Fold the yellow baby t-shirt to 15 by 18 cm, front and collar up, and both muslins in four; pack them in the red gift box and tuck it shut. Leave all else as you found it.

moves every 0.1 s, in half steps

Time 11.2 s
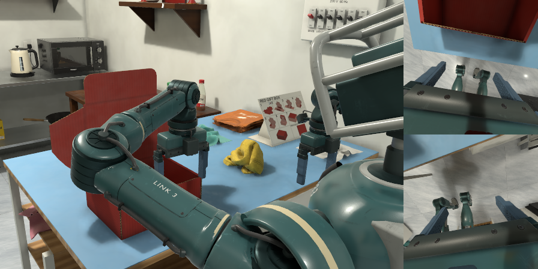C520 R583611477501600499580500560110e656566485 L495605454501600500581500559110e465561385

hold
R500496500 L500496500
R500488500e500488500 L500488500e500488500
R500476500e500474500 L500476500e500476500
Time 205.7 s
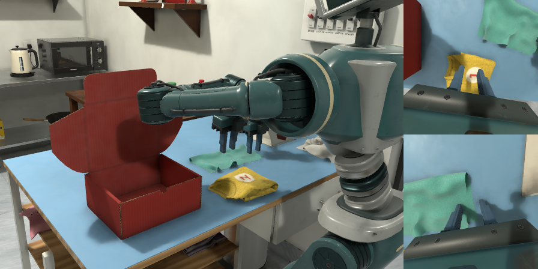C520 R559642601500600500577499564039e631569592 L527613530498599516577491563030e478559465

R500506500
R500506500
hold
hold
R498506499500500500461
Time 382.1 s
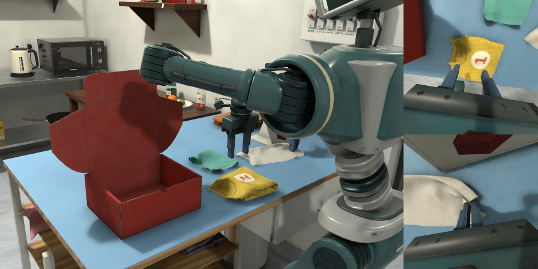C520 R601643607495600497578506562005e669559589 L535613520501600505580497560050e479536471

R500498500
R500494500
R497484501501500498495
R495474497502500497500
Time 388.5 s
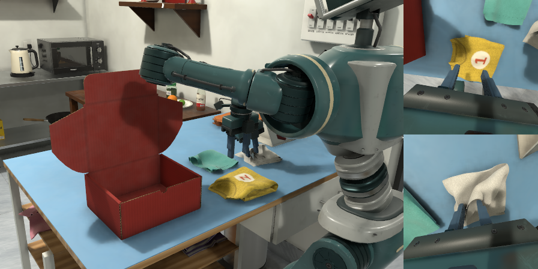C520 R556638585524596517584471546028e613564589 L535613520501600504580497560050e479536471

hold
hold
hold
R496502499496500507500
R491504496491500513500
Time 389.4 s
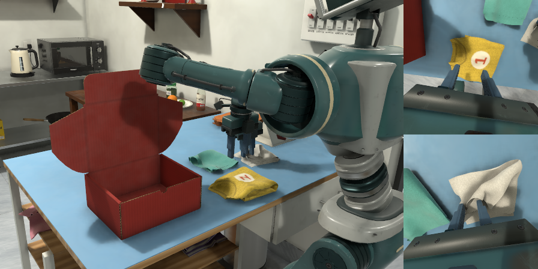C520 R550639582507600505587491548028e618566590 L535613520501600504580497560050e479536471

R473496482486500517500
R481492490489500512500
R487480494494500508500
R496468495
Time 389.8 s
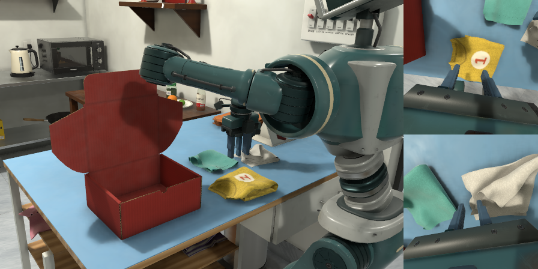C520 R546637580497600498588503548028e620566590 L535613520501600504580497560050e479536471

R500464500499500502500
R504468505
R512472508
R518474509501500498500
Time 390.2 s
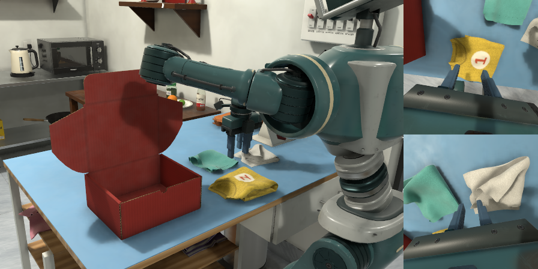C520 R546630580496600497588505548028e622563592 L535613520501600504580497560050e479536471

R519474510
R520476513501500498500
R522480514
R524484514
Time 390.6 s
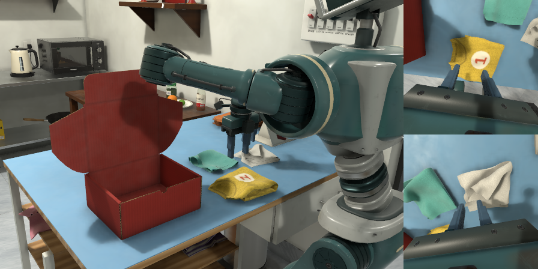C520 R551624583497600498588504548028e626560593 L535613520501600504580497560050e479536471

R524488514501502498500
R524492514502504497500
R524494514502506497500
R526494515501506498500
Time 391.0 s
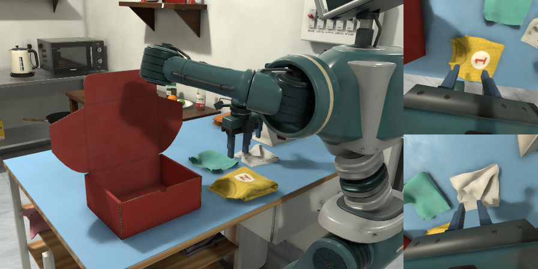C520 R556622585498600499589502546028e631558594 L535613520501600504580497560050e479536471

R528494516501504498500
R528494516501504498500
R524496514501504498500
R518498509501504498500
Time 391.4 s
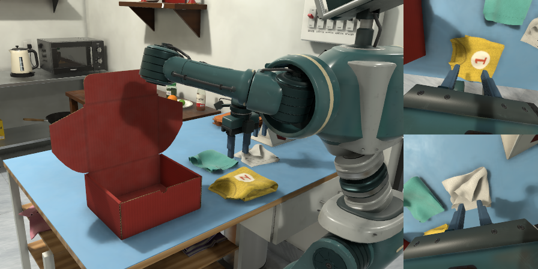C520 R563620589499600500590501543028e637557595 L535613520501600504580497560050e479536471

R508500506
hold
hold
hold
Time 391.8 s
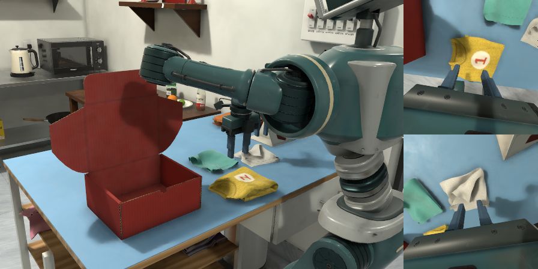C520 R564620590500600500591500542028e638557595 L535613520501600504580497560050e479536471

R507502500500506500482
R513506502499514502500
R519510503501522503500
R523512505501530503500
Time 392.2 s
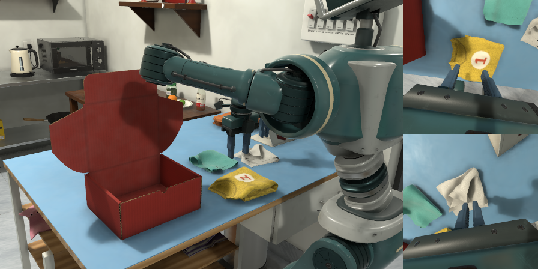C520 R567622590499600500596501529010e641558595 L535613520501600504580497560050e479536471

R522516503499532504500
R521518502499532504500
R516520501501532503500
R511522498501532503500
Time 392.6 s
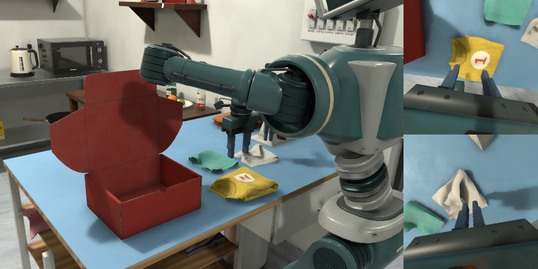C520 R571626590496600501600504505010e646560594 L535613520501600504580497560050e479536471

R509526494499532504500
R507528493499530504500
R506532494499530504500
R503534495499530504500
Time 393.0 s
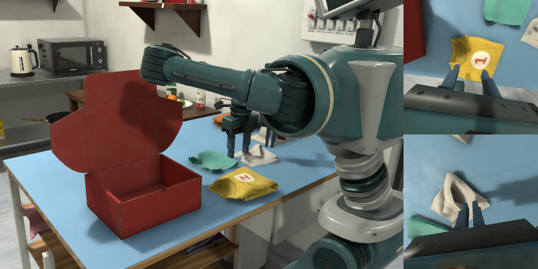C520 R572632589493600502598507484010e649563593 L535613520501600504580497560050e479536471

R502534497498520503500
R501532498499508502500e497508498
R500526500
R500518500
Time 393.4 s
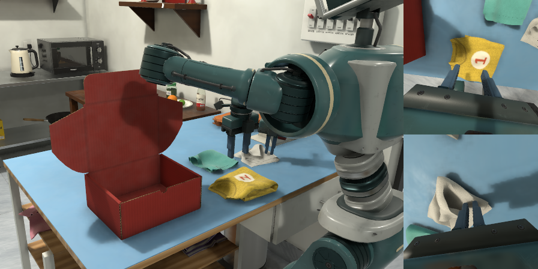C520 R573639589492600502596508474010e649565593 L535613520501600504580497560050e479536471

R500510500500500500500
hold
R500500500
hold
R500502500
R500506500
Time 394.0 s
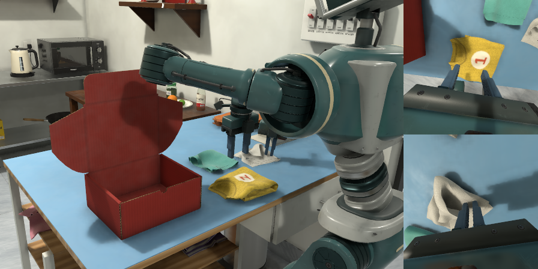C520 R573640589492600502596508474010e649566592 L535613520501600504580497560050e479536471

R500512500
R500510500
R500506500
R500504500
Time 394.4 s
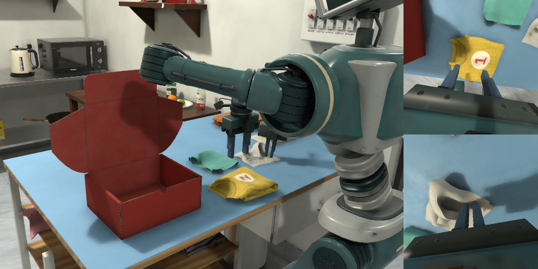C520 R573642589492600502596508474010e649567592 L535613520501600504580497560050e479536471

R500504500
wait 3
R494502501500500500540
R485502504500500500540
R479502506500500500540
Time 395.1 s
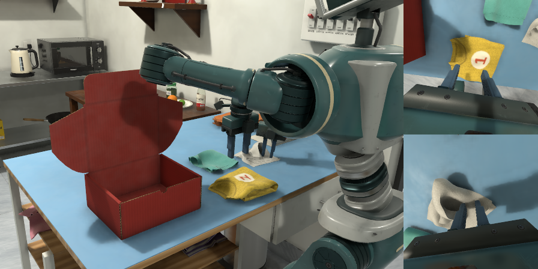C520 R571642589492600502596508474021e647567592 L535613520501600504580497560050e479536471

R482502505500500500540
R485502504499500502540
R485502504499500502540
R485502504500500500540
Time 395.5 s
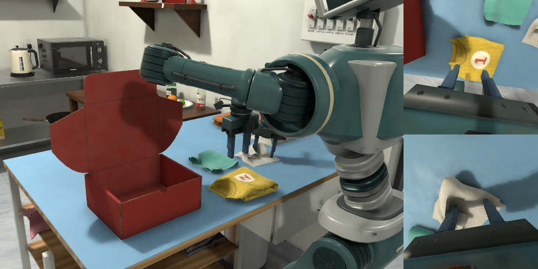C520 R567641590492600502596508474061e644567593 L535613520501600504580497560050e479536471

R486502503500500500540
R486502503500500500540
R485502504502500501536
R485502504
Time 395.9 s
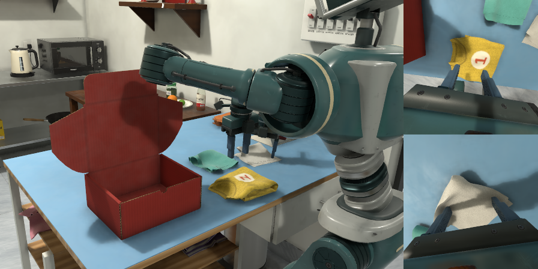C520 R564641591492600502596508474092e640568593 L535613520501600504580497560050e479536471

R485504504
R486504503
R489504502
R492502502
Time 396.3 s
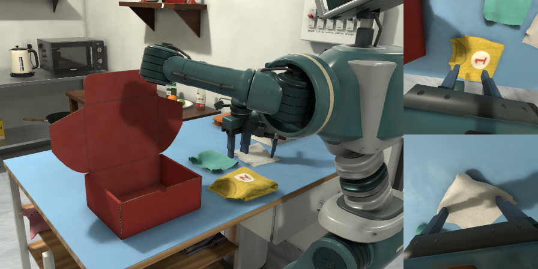C520 R561641592493600502596508474110e637568593 L535613520501600505580497560050e479536471

hold
hold
hold
R496488499
R493476500
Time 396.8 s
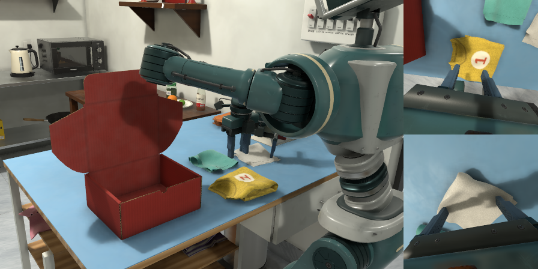C520 R560640592492600502596508474110e637568593 L535613520501600504580497560050e479536471

R493470500499498502500
R493472500499498502500
R496482499
hold
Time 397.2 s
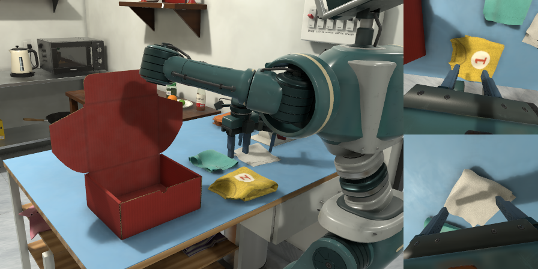C520 R559635592491600502596509475110e637565593 L535613520501600504580497560050e479536471

hold
hold
R491492496500500500460
R478484490500500500460
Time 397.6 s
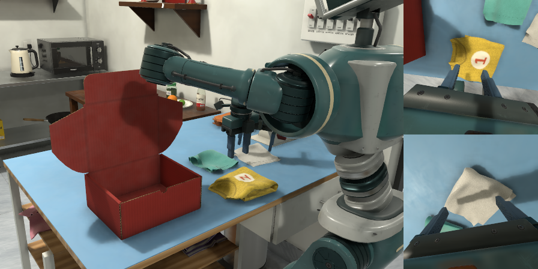C520 R558633591491600502596509475106e636565593 L535613520501600504580497560050e479536471

R464476481501498498460
R457472478501498498460
R453476476499498497460
R452482475498498499460
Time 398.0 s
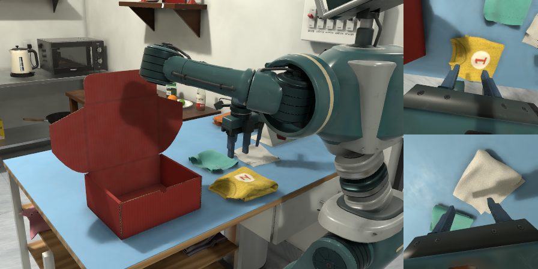C520 R549628587493600502597508476074e627564593 L535613520501600504580497560050e479536471

R451490472498498499460
R449496471500498500465
R445502471500498500500
R442506471500498500500
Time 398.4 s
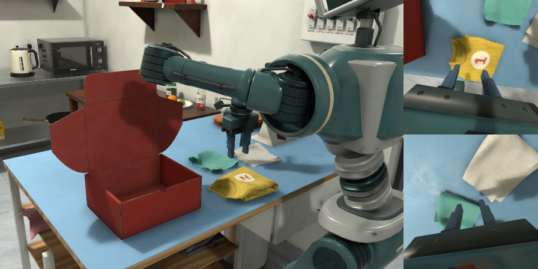C520 R538627581493600501597507478038e615564589 L535613520501600504580497560050e479536471

R443510470500496500500
R446512469
R453516473
R461520476500498500500
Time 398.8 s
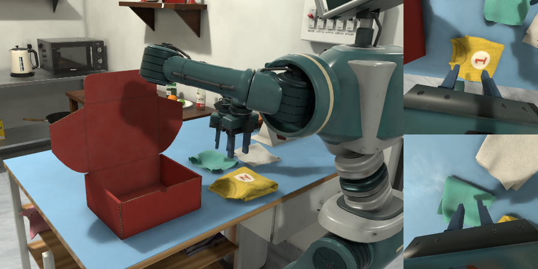C520 R525630574493600501598507480030e603566584 L535613520501600504580497560050e479536471

R470530480
R478538486
R488538492
R495534497
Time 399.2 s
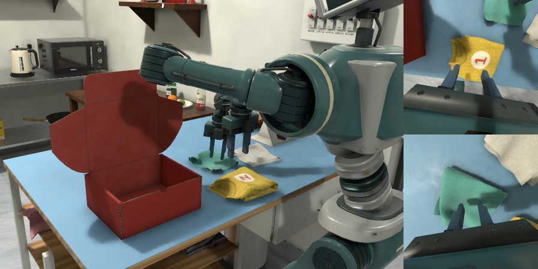C520 R521638571494600501598507480030e597569579 L535613520501600504580497560050e479536471

R498520499
hold
hold
R500500500
R500508500
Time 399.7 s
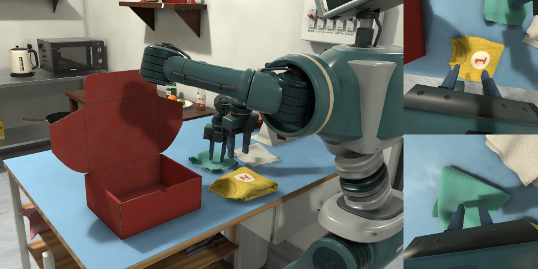C520 R520640571493600501598507480030e597571578 L535613520501600504580497560050e479536471

R500514500
R500512500
R500506500
R500504500
hold
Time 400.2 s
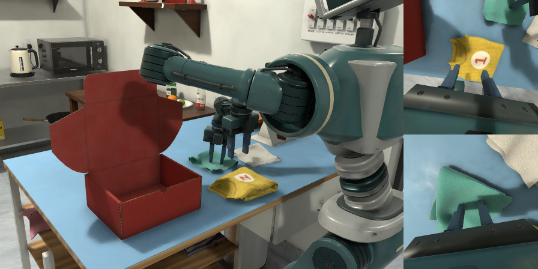C520 R520642572493600501598507480030e597572578 L535613520501600505580497560050e479536471

hold
R496504499500500500540
R484502502500500500540
R481502504500500500540
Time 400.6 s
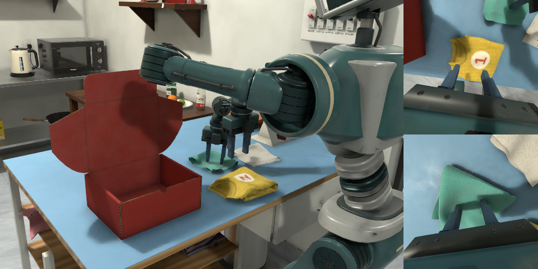C520 R518642572494600501598507480047e595571576 L535613520501600504580497560050e479536471

R483502503500500500540
R484502502502500501540
R484502502502500501540
R483502503499500502540
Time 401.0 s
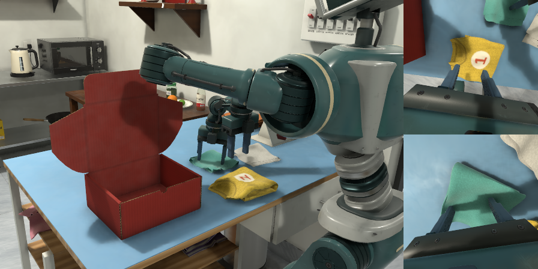C520 R515642572493600502598507481083e592571574 L535613520501600504580497560050e479536471

R483504503
R486504503
R486504503
R489504502
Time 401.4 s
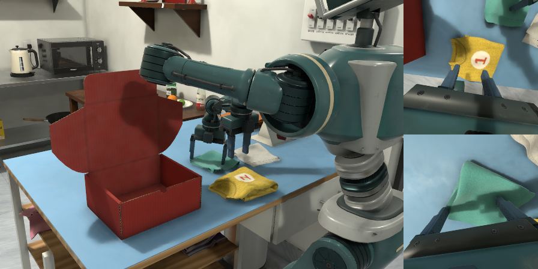C520 R511641573493600501598507480110e588571571 L535613520501600505580497560050e479536471

R492504502
hold
hold
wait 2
R502486501502498501500
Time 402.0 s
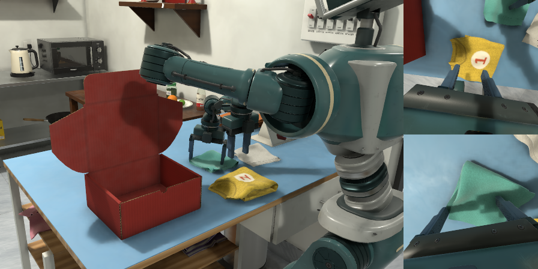C520 R511641573493600501598507480110e587571570 L535613520501600504580497560050e479536471

R504470501
R504464501501498503500
R504464501
R503478499500498500500
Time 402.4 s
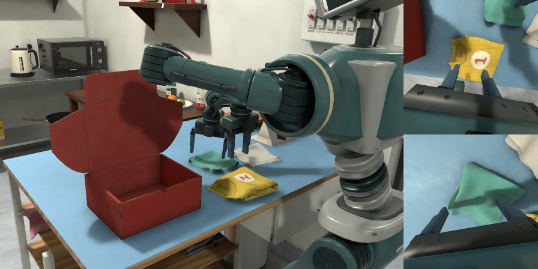C520 R512635573492600502598508482109e590567574 L535613520501600504580497560050e479536471

hold
R500500500
hold
R502498501500500500460 L500500500500500500496
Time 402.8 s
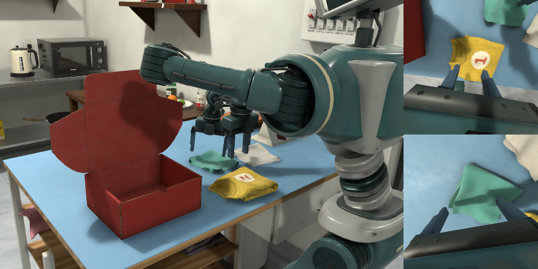C520 R512633573493600502598507483109e590567574 L535613520501600504580497560050e479536471

R509490504501496498460 L503502502
R519482508499492497460 L507502504
R533474512498490496460 L510504507
R545468515499486494460 L513506509497500501500
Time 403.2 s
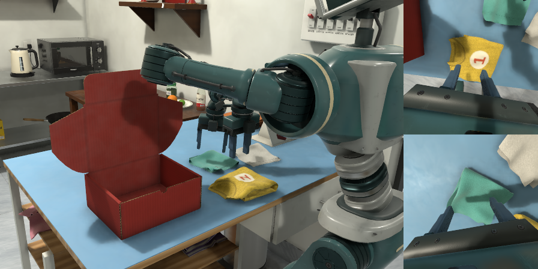C520 R516630575495600501599505488079e593565577 L536613521501600504580497560046e480537472

R548468518500484493461 L515506510
R548472518500484493500 L517506511
R550482519499484494500 L518508509497502501500
R552488520499482497500 L517508511
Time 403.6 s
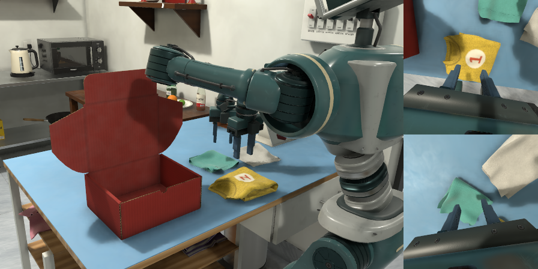C520 R527624579499600500600501500043e602562584 L540615523500600502580498560046e482538478

R552492520499482497500 L517510514499500502500
R553494521501482498500 L520510513498500503500
R554496524500482500500 L520512513
R554496524500482500500 L522512514497500501500
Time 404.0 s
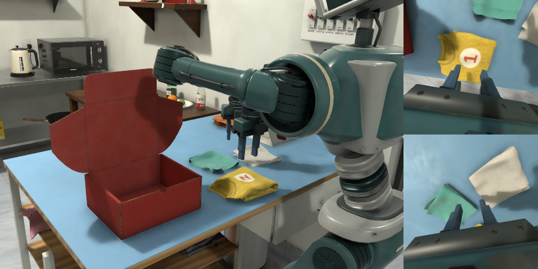C520 R538622582500600501599500513040e614560590 L544617525499600501580501560046e485539485

R555496522500482500500 L521512516497500501500
R555498522500480500500 L519512515498500503500
R555500522499480497500 L520514513498500503500
R555500522499482497500 L518516512497500501500
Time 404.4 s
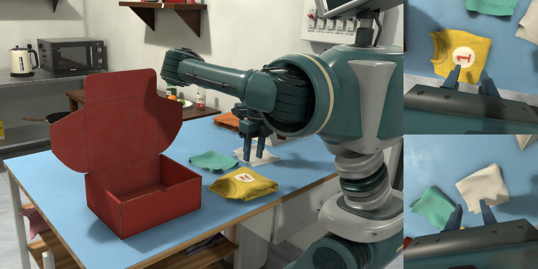C520 R550622587499600500596501527040e626559593 L548620529497600499580503560046e490541491

R552502523499482502500 L517516511497500501500
R552504523498480503500 L517518511498500503500
R553508521499480502500 L517520511e522502524
R551510522499480502500e552500501 L515520510499500502500e519506522
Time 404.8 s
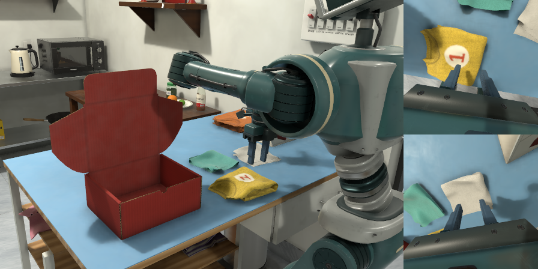C520 R564623593498600499590502543040e639559595 L553624531496600497580506560046e494543497

R541508518499484502500 L511514509499500502500
R530506513499490502500 L508510506499500502500
R516506506500494500500 L503508502
hold
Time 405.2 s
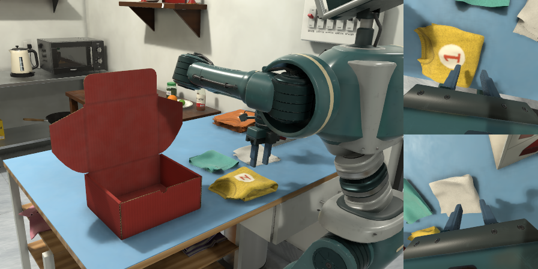C520 R570624595497600498586504551040e646559594 L555627533494600495580507560046e497545499

R500500500
hold
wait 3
L498498499
hold
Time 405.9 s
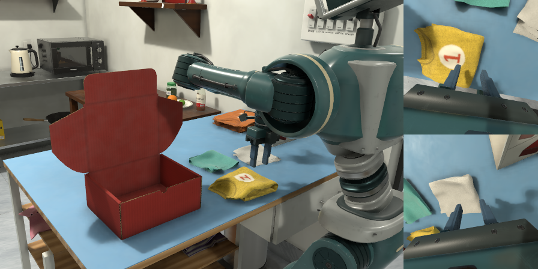C520 R570624595497600498586503551040e646559594 L554627533494600496580507560046e496545499

hold
hold
L502508501500500500497
L502514501
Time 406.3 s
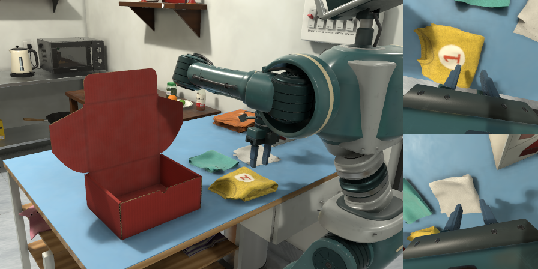C520 R570624595497600498586503551040e646559594 L554627533494600496580507560045e496545499

L502522501
L502528501
L502530501
L502530501
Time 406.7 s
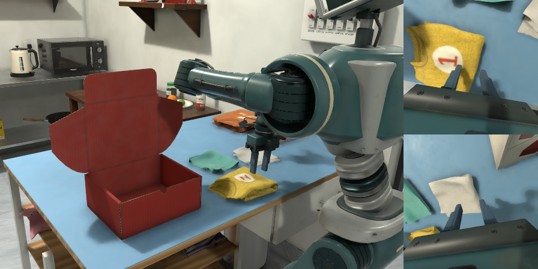C520 R570624595497600498586503551040e646559594 L555633533494600496580507560043e497549500

L502530501
L502528501
L502524501
L499516502
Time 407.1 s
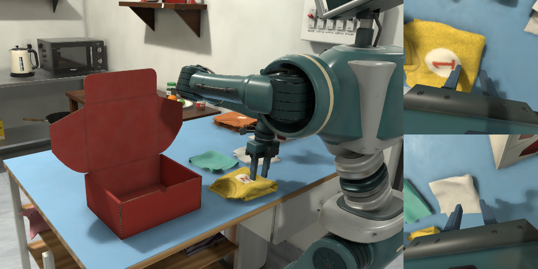C520 R570624595497600498586503551040e646559594 L555639533494600496580507560043e498553501

L500508500
hold
hold
L500500500
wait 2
L500502500
L500508500
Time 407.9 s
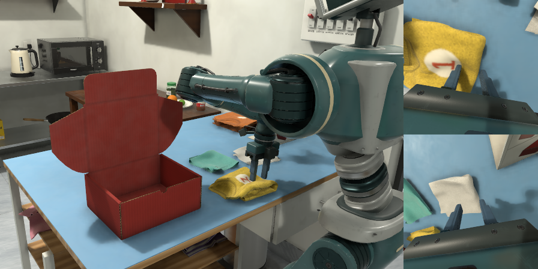C520 R570624595497600498586503551040e646559594 L555640533494600496580507560043e499554501

L500514500
L500512500
L500508500
hold
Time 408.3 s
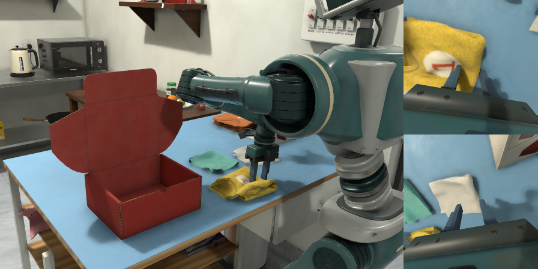C520 R570624595497600498586503551040e646559594 L555642533494600496580507560043e499555501

L500504500
hold
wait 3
L497504498500500500460
L493504496500500500460
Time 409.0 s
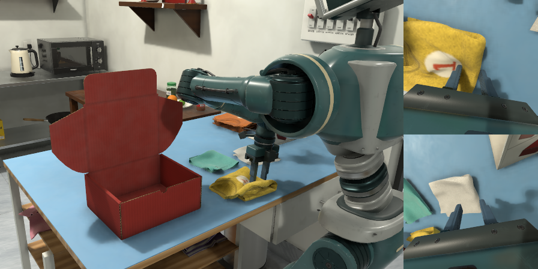C520 R570624595497600498586503551040e646559594 L555643533494600495580508559036e499555501

L492506494501500498460
L492506494
L493506496
L497504498
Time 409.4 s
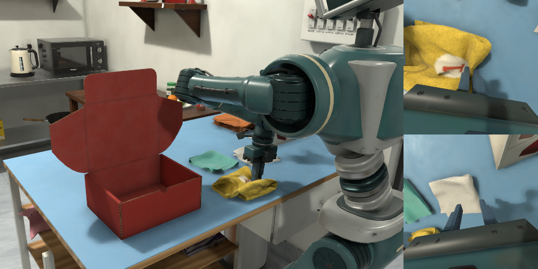C520 R570624595497600498586503551040e646559594 L553642532494600496580507560008e497555500

hold
hold
hold
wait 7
L497490498
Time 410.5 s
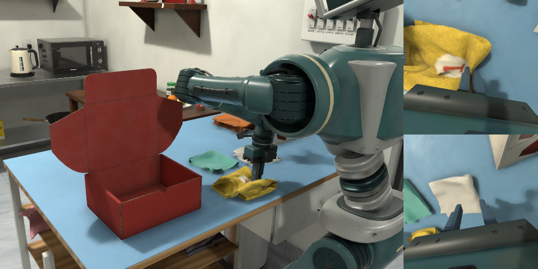C520 R570624595497600498586503551040e646559594 L553642532494600496580507559006e497555500

L494478494499500502500
L493466493498500503500
L491452492
L487446491498498503500
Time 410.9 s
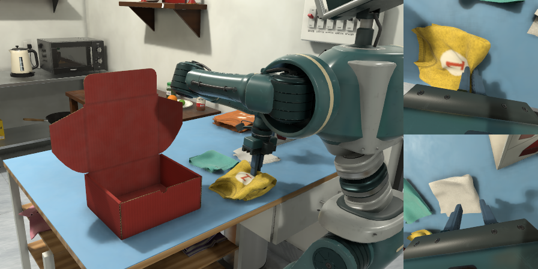C520 R570624595497600498586503551040e646559594 L552635531493600495580509559006e495550498

L485448490496498502500
L483448489496500502500
L482448488498500503500e490458486
L481450485498500503500e491460484
